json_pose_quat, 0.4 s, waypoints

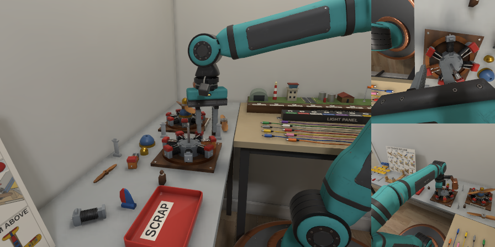R 272 255 102, 0 0 -100, 30 95 0, 34. Camera -307 548 341, 88 -34 -32, -37 -93 -3
{"arm": {"position": [0.272, 0.255, 0.102], "rotation": [0.001, -0.153, -0.988, 0.001], "gripper": 0.034}}

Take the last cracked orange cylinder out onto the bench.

{"arm": {"position": [0.295, 0.246, 0.102], "rotation": [0.003, -0.618, -0.786, 0.004]}}
